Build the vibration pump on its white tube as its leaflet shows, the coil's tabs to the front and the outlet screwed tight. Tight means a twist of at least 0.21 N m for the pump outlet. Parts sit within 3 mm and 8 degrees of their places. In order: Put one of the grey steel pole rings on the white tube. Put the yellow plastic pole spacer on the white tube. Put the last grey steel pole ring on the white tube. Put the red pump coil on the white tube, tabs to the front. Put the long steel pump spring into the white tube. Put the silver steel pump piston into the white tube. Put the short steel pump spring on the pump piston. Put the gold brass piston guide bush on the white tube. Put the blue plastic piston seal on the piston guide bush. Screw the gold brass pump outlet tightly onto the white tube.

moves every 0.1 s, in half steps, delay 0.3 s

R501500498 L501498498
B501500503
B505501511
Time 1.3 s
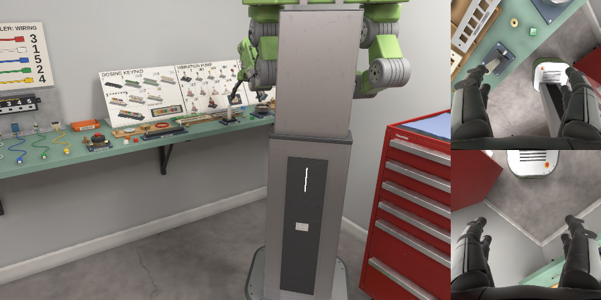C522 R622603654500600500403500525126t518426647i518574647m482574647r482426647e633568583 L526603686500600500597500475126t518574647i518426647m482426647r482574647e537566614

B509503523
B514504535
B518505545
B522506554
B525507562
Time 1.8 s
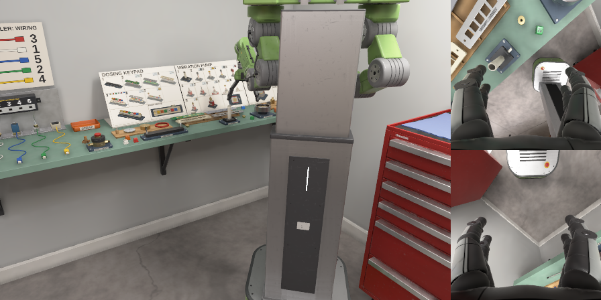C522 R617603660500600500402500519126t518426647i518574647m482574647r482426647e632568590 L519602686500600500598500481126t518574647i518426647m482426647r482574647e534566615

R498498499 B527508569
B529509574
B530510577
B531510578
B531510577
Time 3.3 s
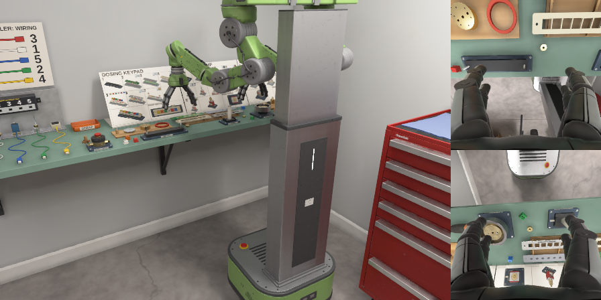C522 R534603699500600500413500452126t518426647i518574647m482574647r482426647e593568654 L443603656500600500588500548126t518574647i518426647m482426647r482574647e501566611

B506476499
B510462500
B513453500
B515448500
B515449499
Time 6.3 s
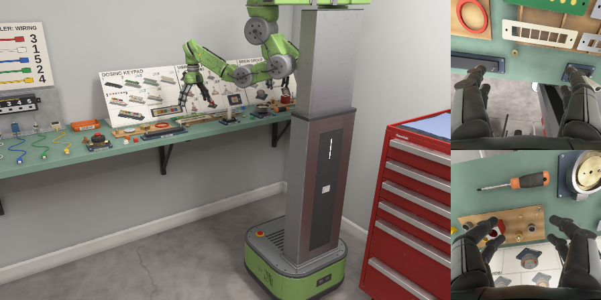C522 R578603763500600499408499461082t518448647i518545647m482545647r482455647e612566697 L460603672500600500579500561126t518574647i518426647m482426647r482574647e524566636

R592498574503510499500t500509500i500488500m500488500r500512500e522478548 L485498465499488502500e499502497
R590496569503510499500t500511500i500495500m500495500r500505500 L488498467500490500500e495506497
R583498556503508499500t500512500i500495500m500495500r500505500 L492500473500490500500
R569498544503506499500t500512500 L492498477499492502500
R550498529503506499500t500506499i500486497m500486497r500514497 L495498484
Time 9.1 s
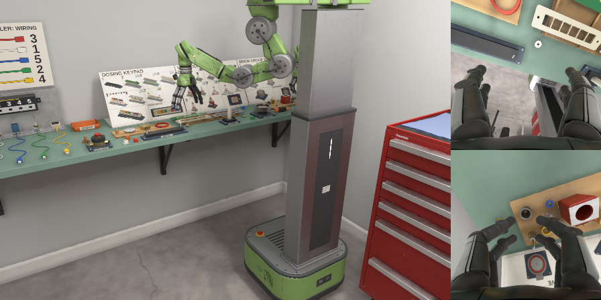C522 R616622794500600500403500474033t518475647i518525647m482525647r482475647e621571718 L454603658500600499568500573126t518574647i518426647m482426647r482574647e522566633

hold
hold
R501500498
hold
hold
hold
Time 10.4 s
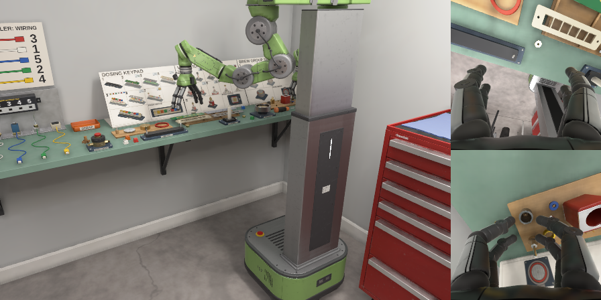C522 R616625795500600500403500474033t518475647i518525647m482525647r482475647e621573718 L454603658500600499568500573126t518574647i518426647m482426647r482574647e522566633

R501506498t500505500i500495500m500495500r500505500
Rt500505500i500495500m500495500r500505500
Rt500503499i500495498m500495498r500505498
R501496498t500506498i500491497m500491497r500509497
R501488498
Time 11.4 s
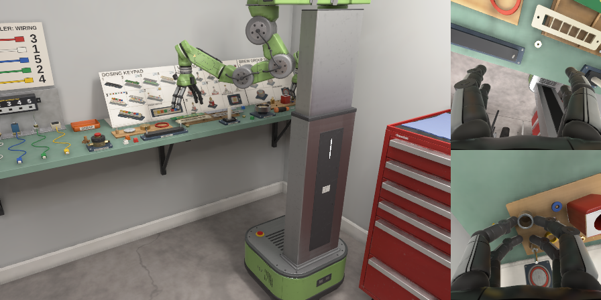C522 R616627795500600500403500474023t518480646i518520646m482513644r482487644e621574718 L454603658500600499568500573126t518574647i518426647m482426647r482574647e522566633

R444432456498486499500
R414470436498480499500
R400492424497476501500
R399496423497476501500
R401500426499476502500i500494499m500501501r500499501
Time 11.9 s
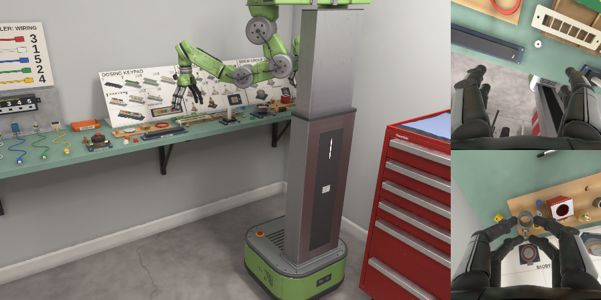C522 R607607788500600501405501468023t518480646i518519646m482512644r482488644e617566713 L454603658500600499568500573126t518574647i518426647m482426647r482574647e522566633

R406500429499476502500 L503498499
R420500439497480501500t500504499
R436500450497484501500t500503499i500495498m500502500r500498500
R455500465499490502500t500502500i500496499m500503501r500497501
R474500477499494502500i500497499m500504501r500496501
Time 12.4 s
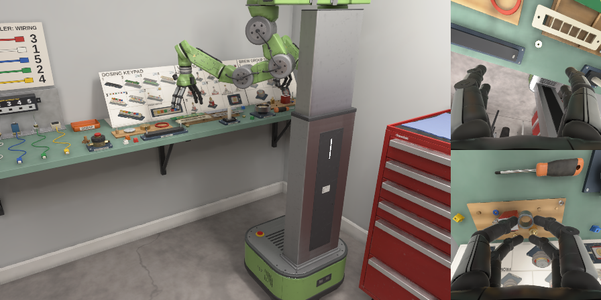C522 R583606770500600501414501449023t518481646i518520647m482512645r482488645e612567702 L454603658500600499568500573126t518574647i518426647m482426647r482574647e522566633

R488500489
Rt500502499i500498499
Rm500502500r500498500
Rt500501499
Rt500504499i500494498m500498499r500502499
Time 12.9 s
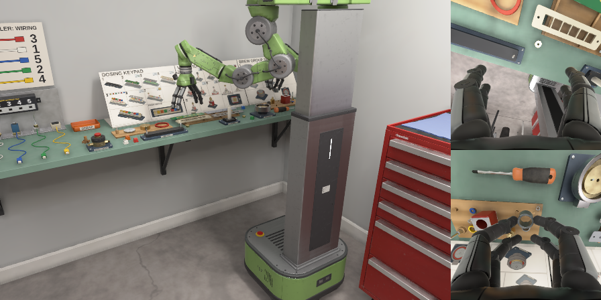C522 R572606762500600500418500442024t518480647i518520647m482516646r482484646e610568699 L454603658500600499568500573126t518574647i518426647m482426647r482574647e522566633

Rt500506498i500492497m500494498r500506498 B500503500
B500506501
Ri500491498
hold
hold
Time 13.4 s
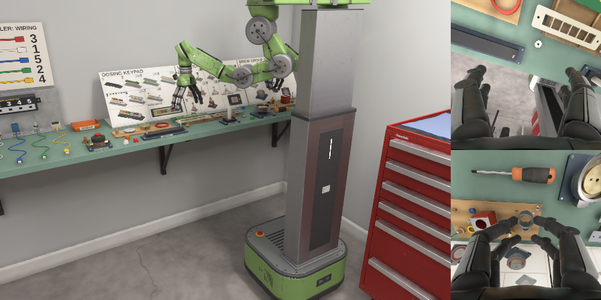C522 R572607762500600500418500442023t518481646i518520646m482514645r482486645e609568699 L453603658500600499568500573126t518574647i518426647m482426647r482574647e521566632

R504500500500498500500i500492498
Rt500504499i500494498m500501501r500499501
R503498499500500500500m500502501r500498501
Rt500503499i500495498
Ri500496499m500503501r500497501
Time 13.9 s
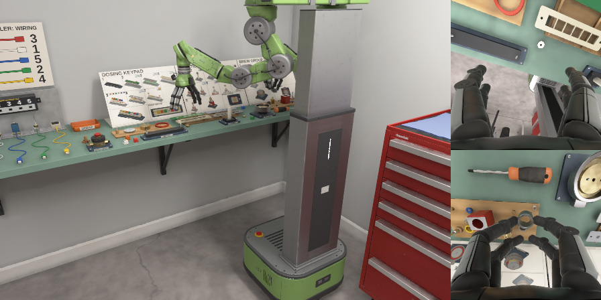C522 R571606761500600500419500441023t518481646i518519647m482512644r482488644e609568698 L452603657500600499568500573126t518574647i518426647m482426647r482574647e521566632

Rt500502499i500497499m500503501r500497501
hold
Rt500504499i500495499m500501500r500499500
R490498493500498500500t500506499i500492498m500497499r500503499
R470496484500496500500t500506498m500496498r500504498
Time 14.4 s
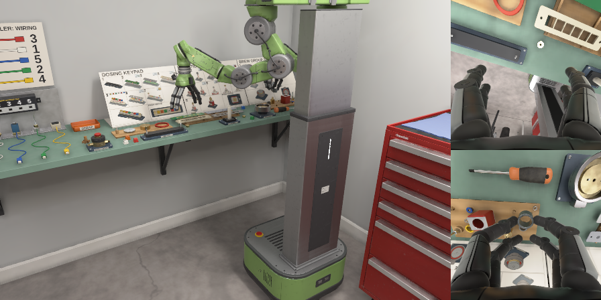C522 R571606761500600500419500442024t518480646i518520647m482515645r482485645e609568699 L452603657500600499568500573126t518574647i518426647m482426647r482574647e521566632

R441492466500492500500m500496499r500504499
R416490450500490500500t500504499i500494498m500500501r500501500e471492496
R403492436500488500500t500503499i500495498m500502501r500498501e466490491
R401492426499486502500i500496499m500503501r500496501e465492490
R405494419499486502500t500502499i500497499m500503500r500496501e464496487
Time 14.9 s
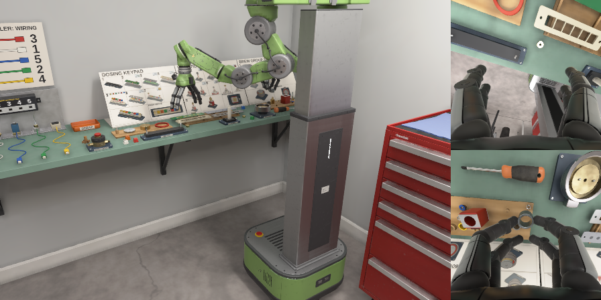C522 R564606758500600500421500439023t518481646i518520647m482512644r482488644e606567698 L452603657500600499568500573126t518574647i518426647m482426647r482574647e521566632

R409494417499486502500t500502500m500503501r500497501e464490483
R412496410499488502500e465492481
R416496407501488503500t500505498i500493498m500497499r500503499
R419498402499486502500t500505498i500494498m500497499r500503499
R422498401499486502500t500504499i500495499m500499500r500501500
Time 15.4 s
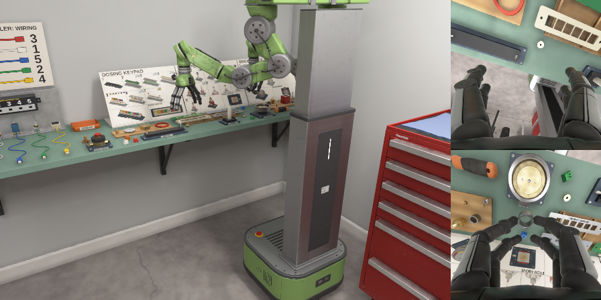C522 R537604738501600500429501430024t518480646i518520647m482515645r482484645e596565695 L452603657500600499568500573126t518574647i518426647m482426647r482574647e521566632

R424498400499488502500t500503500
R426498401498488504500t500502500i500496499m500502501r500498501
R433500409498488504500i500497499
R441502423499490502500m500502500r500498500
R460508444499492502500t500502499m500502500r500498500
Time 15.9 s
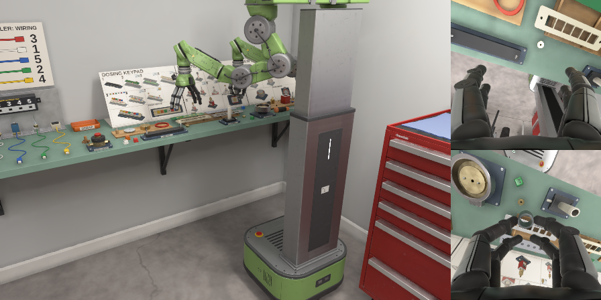C522 R515604712501600501438501422023t518481647i518520647m482514645r482486645e584564688 L452603657500600499568500573126t518574647i518426647m482426647r482574647e521566632

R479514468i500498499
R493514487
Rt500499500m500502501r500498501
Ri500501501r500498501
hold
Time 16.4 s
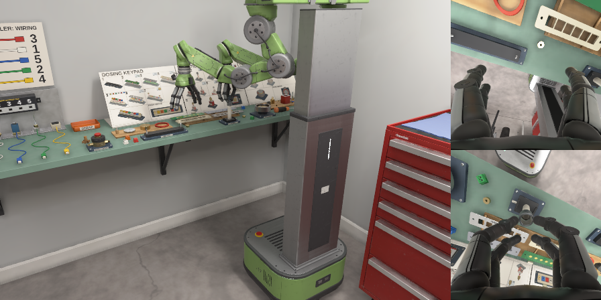C522 R501606693501600501444501417021t518482646i518519646m482517646r482483646e574565683 L452603657500600499568500573126t518574647i518426647m482426647r482574647e521566632

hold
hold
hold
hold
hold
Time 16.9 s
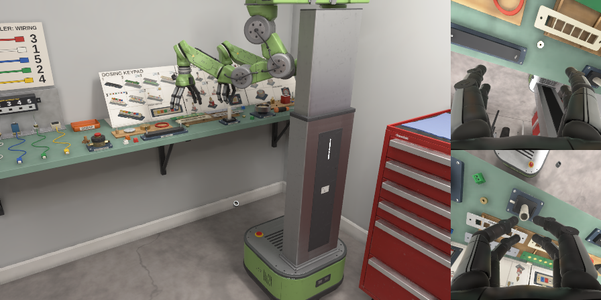C522 R501607693500600500444500417023t518481646i518520647m482518647r482482647e574565683 L452603657500600499568500573126t518574647i518426647m482426647r482574647e521566632

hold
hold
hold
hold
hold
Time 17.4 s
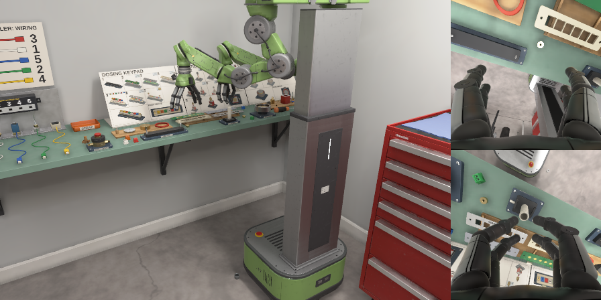C522 R501607693500600500444500417023t518481646i518520647m482519647r482481647e574565683 L452603657500600499568500573126t518574647i518426647m482426647r482574647e521566632

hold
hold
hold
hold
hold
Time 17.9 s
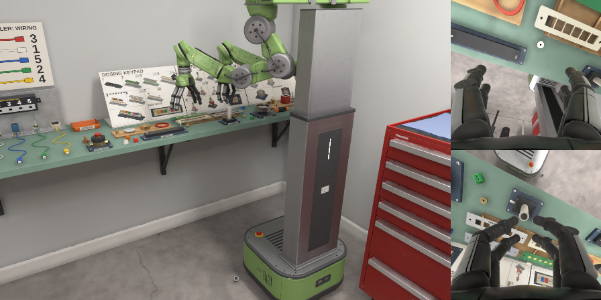C522 R501607693500600500444500417023t518481646i518520647m482519647r482481647e574565683 L452603657500600499568500573126t518574647i518426647m482426647r482574647e521566632

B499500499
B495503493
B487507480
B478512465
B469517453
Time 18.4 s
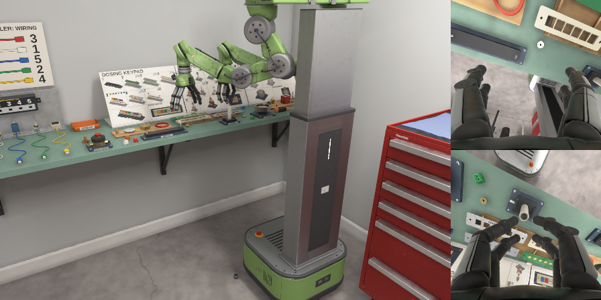C522 R501607693500600500444500417023t518481646i518520647m482519647r482481647e575565682 L452603657500600499568500573126t518574647i518426647m482426647r482574647e521566632

B462522442
B457525434
B454527429
B453528427
B454528427
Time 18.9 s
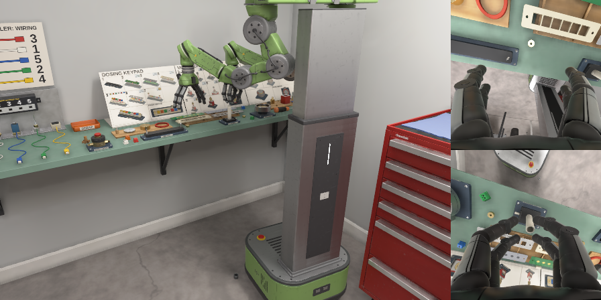C522 R510607690500600500433500426023t518481646i518520647m482519647r482481647e581565669 L457603661500600499578500563126t518574647i518426647m482426647r482574647e521566626

B457526431
B461523438
B466520448
B474515460
B483509473
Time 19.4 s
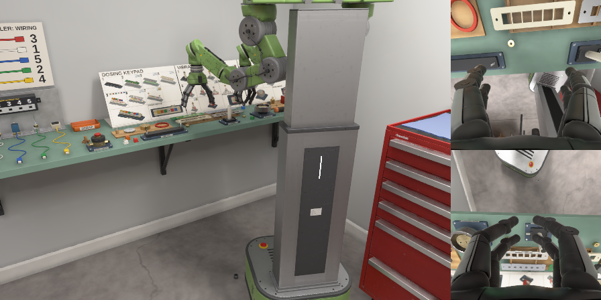C522 R527607679500600500414500448023t518481646i518520647m482519647r482481647e589565637 L467603667500600499593500538126t518574647i518426647m482426647r482574647e519566615

B492504488
B495503503
B491505518
B482509532
B474513545
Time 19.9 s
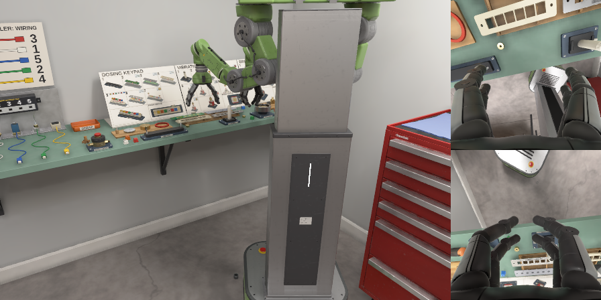C522 R532607674500600500409500458023t518481646i518520647m482519647r482481647e589565627 L471603668500600500596500528126t518574647i518426647m482426647r482574647e517566611

B467516556
B462519564
B459520570
B458520573
B458520573
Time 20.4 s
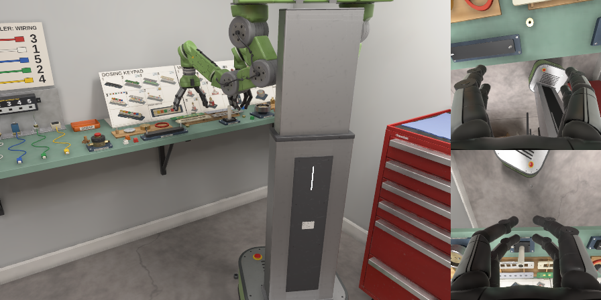C522 R514607657500600500416500446023t518481646i518520647m482519647r482481647e578565617 L455603643500600499592500540126t518574647i518426647m482426647r482574647e508566592

B460519570
B464517563
B469515554
B475513543
B483509530
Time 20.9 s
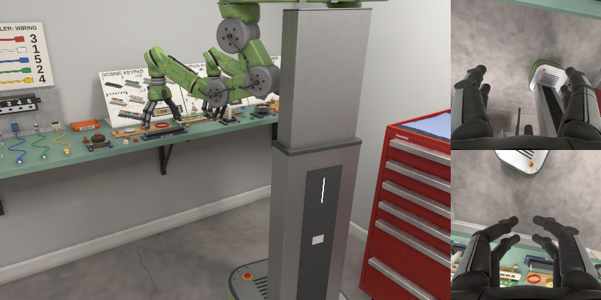C522 R485607614500600500433500426023t518481646i518520647m482519647r482481647e557565593 L432603585500600499578500563126t518574647i518426647m482426647r482574647e497566551

B492504515
hold
hold
hold
hold
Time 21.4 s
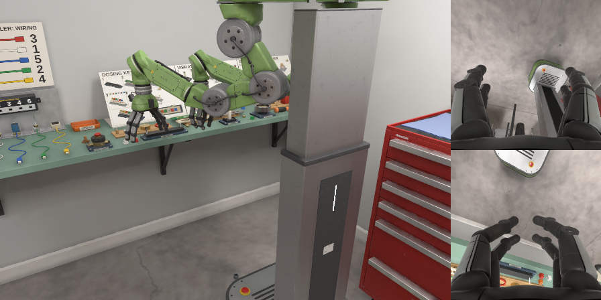C522 R476606588500600501444501417023t518481646i518520647m482519647r482481647e550565579 L427603552500600500568500573126t518574647i518426647m482426647r482574647e496566528

hold
hold
hold
hold
hold
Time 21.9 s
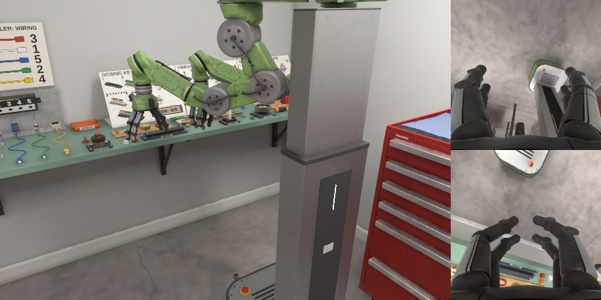C522 R476607590500600500444500417023t518481646i518520647m482519647r482481647e549565579 L427603553500600499568500573126t518574647i518426647m482426647r482574647e496566528

R503500499 L503500499
R502504496e498506499 L502504496e498506499
R502512496e498514499 L502512496e497514501
R503518499e499520502 L503518499e499520502
R504524500e499526502 L504524500e499526502
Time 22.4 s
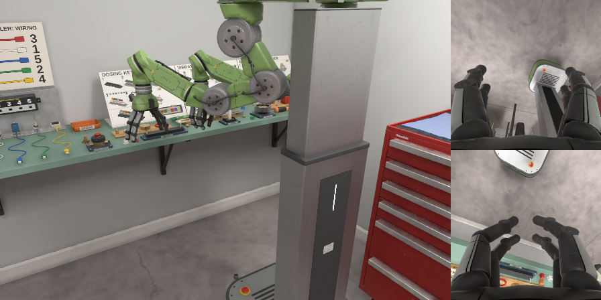C522 R476607590500600500444500417023t518481646i518520647m482519647r482481647e549565579 L427603553500600499568500573126t518574647i518426647m482426647r482574647e496566528

R504530502e500532500 L504530500e499532502
R503538499e498538499 L503536499e497538501
R503542499e498542499 L503542499e497542501
R503548499e500546500 L503548499e500548500
R503552499e500550500 L503552499e500552500
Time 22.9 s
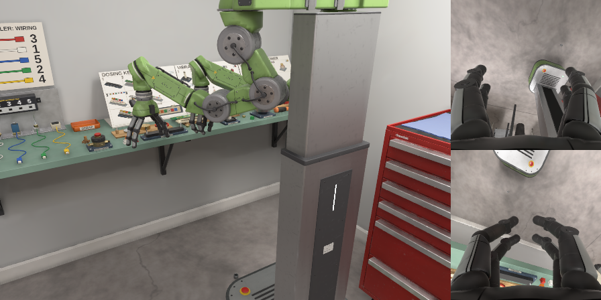C522 R476613589500600500444500417023t518481646i518520647m482519647r482481647e549572579 L427609553500600499568500573126t518574647i518426647m482426647r482574647e496572528

R503550499e500548500 L503548499e497550501
R503544499e498546499 L503544499e497546501
R503540499e497544501 L503540499e497542501
R503542499e497544501 L503542499e497544501
R503542499e498542499 L503542499e497544501
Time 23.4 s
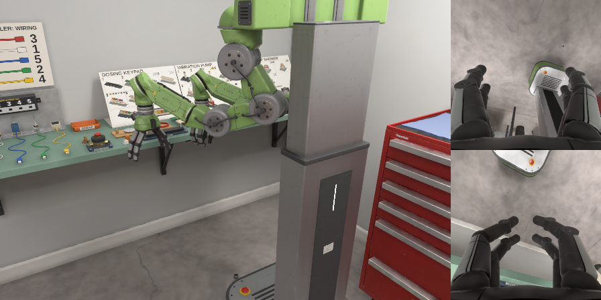C522 R476627589500600500444500417023t518481646i518520647m482519647r482481647e550584579 L427623553500600499568500573126t518574647i518426647m482426647r482574647e496585528

R503542499e498542499 L503542499e500544500
R503538499e497540501 L503538499e497540501
R503540499e497542501 L503540499e497542501
R502540501e497542501 L503540499e497542501
R502542501e498542499 L503542499e497542501
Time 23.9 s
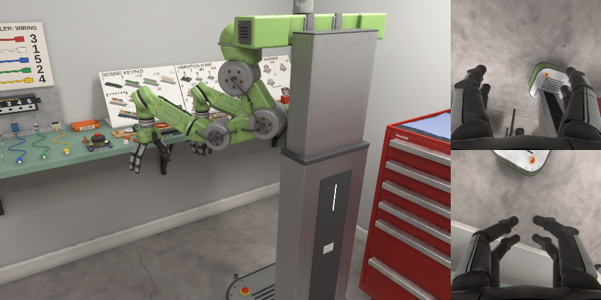C522 R476638589500600500444500417023t518481646i518520647m482519647r482481647e550596579 L427635553500600499568500573126t518574647i518426647m482426647r482574647e496597528

R503540499e500540500 L501540498e497540501
R504540497e500540500 L503538499e497540501
R501538498e498540499 L503536499e499540502
R503538499e497540501 L503536499e499540502
R503536499e500538500 L503538499e497540501
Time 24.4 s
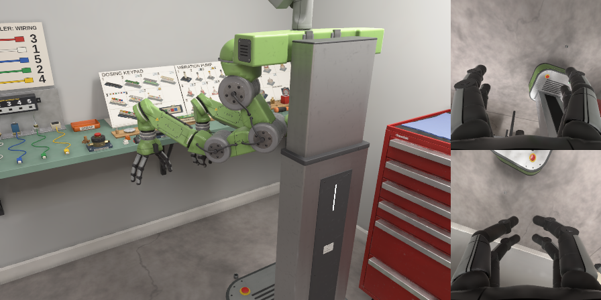C522 R476651589500600500444500417023t518481646i518520647m482519647r482481647e550610579 L427647553500600499568500573126t518574647i518426647m482426647r482574647e496610528

R503538499e500538500 L502538501e499538502
R503538499e498538499 L502538501e500538500
R503538499e497538501 L503538499e500538500
R502534501e497536501 L503534499e498536499
R502534501e497536501 L503532499e497536501
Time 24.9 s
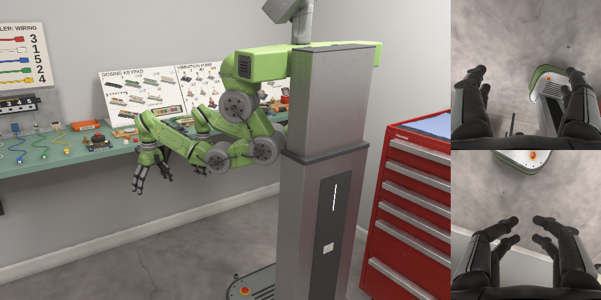C522 R476662589500600500444500417023t518481646i518520647m482519647r482481647e550621579 L427658553500600499568500573126t518574647i518426647m482426647r482574647e496621528

R503536499e498538499 L503534499e497538501
R503536499e498538499 L501536498e497538501
R501534498e498536499 L501536498e497538501
R501536498e498536499 L503534499e500536500
R503536499e500536500 L503534499e500536500
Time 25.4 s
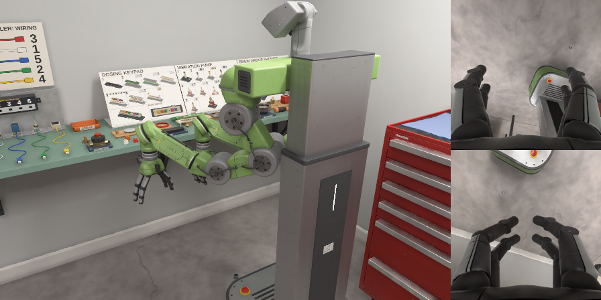C522 R476672589500600500444500417023t518481646i518520647m482519647r482481647e550631579 L428668553500600499568500573126t518574647i518426647m482426647r482574647e496631528

R503534499e500536500 L502534501e499536502
R503532499e500534500 L502532501e497536501
R502534501e500536500 L503534499e500536500
R502534501e497536501 L503534499e500536500
R503534499e498536499 L501534498e500536500
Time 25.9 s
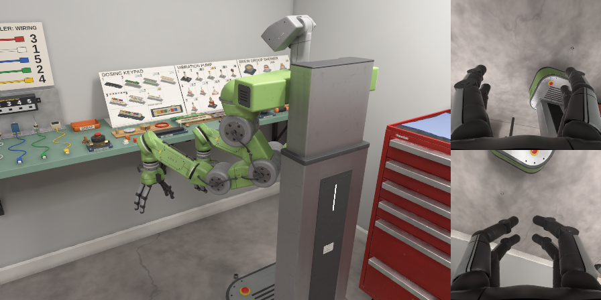C522 R476681589500600500444500417023t518481646i518520647m482519647r482481647e550639579 L427677553500600499568500573126t518574647i518426647m482426647r482574647e496639528

R503534499e500534500 L501534498e497536501
R503534499e500534500 L503534499e500534500
R500532500e497532501 L502530501e500532500
R500532500e497534501 L502530501e499534502
R503534499e500536500 L503534499e499536502
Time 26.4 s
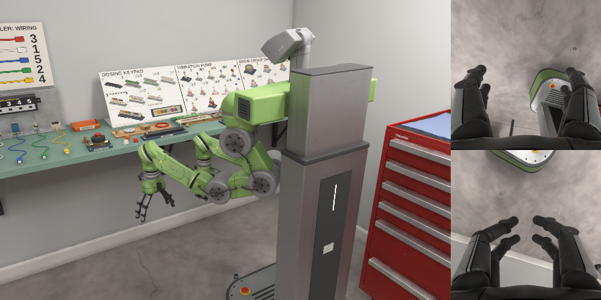C522 R476690589500600500444500417023t518481646i518520647m482519647r482481647e550649579 L427687553500600499568500573126t518574647i518426647m482426647r482574647e496649528

R503534499e500536500 L503534499e500536500
R503532499e500534500 L501532498e500534500
R503530499e500532500 L500530500e497532501
R503526499e497530501 L502526501e497530501
R500520500e496526500 L503520499e497526501
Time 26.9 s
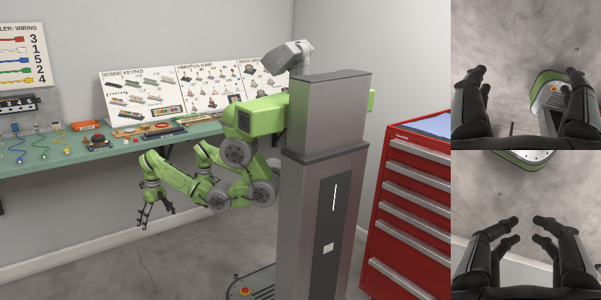C522 R476701589500600500444500417023t518481646i518520647m482519647r482481647e549660579 L428697553500600499568500573126t518574647i518426647m482426647r482574647e496660528

R500512500e496518500 L503512499e497518501
R503506499e500506500 Le500508500
Re500502500 Le497502501
L501500498
hold
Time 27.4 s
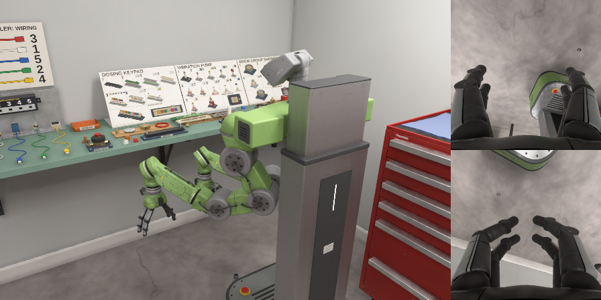C522 R476706589500600500444500417023t518481646i518520647m482519647r482481647e549665579 L427703553500600499568500573126t518574647i518426647m482426647r482574647e496666528

hold
hold
R501502498 L503502499
R500508500e498508499 L503508499e500510500
R502516501e500518500 L502516501e500518500
R503524499e500526500 L502524501e497526501
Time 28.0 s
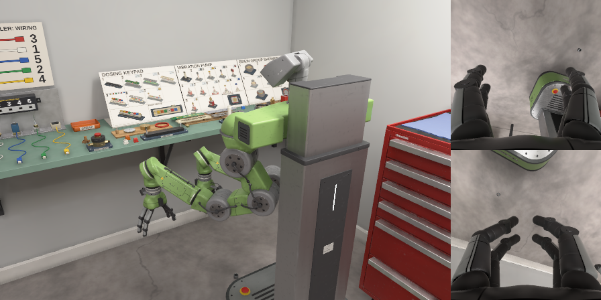C522 R476707589500600500444500417023t518481646i518520647m482519647r482481647e549666579 L427703553500600499568500573126t518574647i518426647m482426647r482574647e496666528

R503532499e500534500 L502530501e500534500
R501540498e500540500 L501538498e500540500
R500548500e500546500 L501546498e500546500
R502550501e500548500 L503550499e500550500
R502546501e500548500 L502546501e500548500
